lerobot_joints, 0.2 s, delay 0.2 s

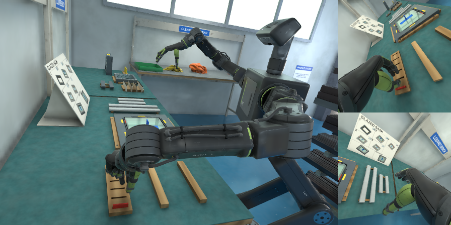R joints 109 67 -76 110 -104 82 -137, 497 -304 294, 17 0 -99, 99 0 17, 96, tips 15 -12 123, 21 106 124, 4 106 125, -13 107 122, -28 104 102. L joints 100 72 -111 61 140 -71 -81, 483 486 70, 3 -8 -100, -53 84 -9, 15, tips 15 -32 124, 24 -62 125, 6 -62 125, -10 -40 66, -22 -39 60. Torso joints 326. Base. Camera 378 952 454, 5 -94 -34, -98 -10 14
{"right_j1.pos": 108.9, "right_j2.pos": 66.8, "right_j3.pos": -76.3, "right_j4.pos": 109.9, "right_j5.pos": -104.1, "right_j6.pos": 82.3, "right_j7.pos": -137.4, "right_grip.pos": 100, "right_thumb_x.pos": 15.0, "right_thumb_y.pos": -12.0, "right_thumb_z.pos": 123.1, "right_index_x.pos": 21.1, "right_index_y.pos": 105.6, "right_index_z.pos": 124.2, "right_middle_x.pos": 3.9, "right_middle_y.pos": 106.3, "right_middle_z.pos": 125.3, "right_ring_x.pos": -12.5, "right_ring_y.pos": 106.7, "right_ring_z.pos": 121.6, "right_little_x.pos": -28.2, "right_little_y.pos": 104.4, "right_little_z.pos": 102.2, "left_j1.pos": 100.2, "left_j2.pos": 72.3, "left_j3.pos": -111.4, "left_j4.pos": 61.1, "left_j5.pos": 140.5, "left_j6.pos": -71.0, "left_j7.pos": -80.6, "left_grip.pos": 16, "left_thumb_x.pos": 15.2, "left_thumb_y.pos": -31.7, "left_thumb_z.pos": 124.4, "left_index_x.pos": 24.2, "left_index_y.pos": -61.9, "left_index_z.pos": 125.4, "left_middle_x.pos": 6.1, "left_middle_y.pos": -61.8, "left_middle_z.pos": 125.0, "left_ring_x.pos": -9.9, "left_ring_y.pos": -40.3, "left_ring_z.pos": 65.9, "left_little_x.pos": -21.7, "left_little_y.pos": -39.2, "left_little_z.pos": 59.7, "t1.pos": 326.2, "forward.pos": 0.0, "left.pos": 0.0, "turn_left.pos": 0.0}

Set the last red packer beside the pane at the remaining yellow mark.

{"right_j1.pos": 109.0, "right_j2.pos": 66.9, "right_j3.pos": -76.3, "right_j4.pos": 110.1, "right_j5.pos": -104.0, "right_j6.pos": 82.4, "right_j7.pos": -137.3, "right_grip.pos": 100, "right_thumb_x.pos": 14.9, "right_thumb_y.pos": -12.0, "right_thumb_z.pos": 123.1, "right_index_x.pos": 21.1, "right_index_y.pos": 105.6, "right_index_z.pos": 124.3, "right_middle_x.pos": 3.9, "right_middle_y.pos": 106.3, "right_middle_z.pos": 125.3, "right_ring_x.pos": -12.6, "right_ring_y.pos": 106.7, "right_ring_z.pos": 121.6, "right_little_x.pos": -28.2, "right_little_y.pos": 104.3, "right_little_z.pos": 102.2, "left_j1.pos": 89.9, "left_j2.pos": 63.2, "left_j3.pos": -108.9, "left_j4.pos": 39.9, "left_j5.pos": 147.0, "left_j6.pos": -81.8, "left_j7.pos": -98.1, "left_grip.pos": 16, "left_thumb_x.pos": 15.2, "left_thumb_y.pos": -31.6, "left_thumb_z.pos": 124.5, "left_index_x.pos": 24.3, "left_index_y.pos": -62.7, "left_index_z.pos": 125.6, "left_middle_x.pos": 6.1, "left_middle_y.pos": -62.5, "left_middle_z.pos": 125.2, "left_ring_x.pos": -9.9, "left_ring_y.pos": -40.3, "left_ring_z.pos": 65.9, "left_little_x.pos": -21.5, "left_little_y.pos": -39.2, "left_little_z.pos": 59.8, "t1.pos": 326.1, "forward.pos": 0.1, "left.pos": -0.1, "turn_left.pos": 0.0}
